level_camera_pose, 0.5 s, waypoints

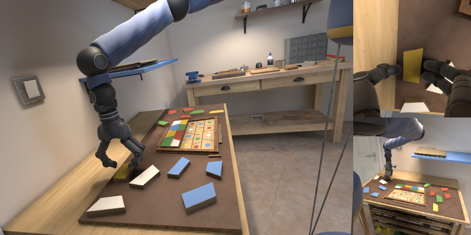R -247 344 566, 0 100 0, 99 0 -14, 49, tips 0 -36 159, 15 35 161, -15 35 161. Base. Camera 388, -5 32 94, 99 16 0
R438586392500600500599500486049t500500500i500500500m500500500 B500500500

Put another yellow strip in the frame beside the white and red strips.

R438590391500600499599500486048
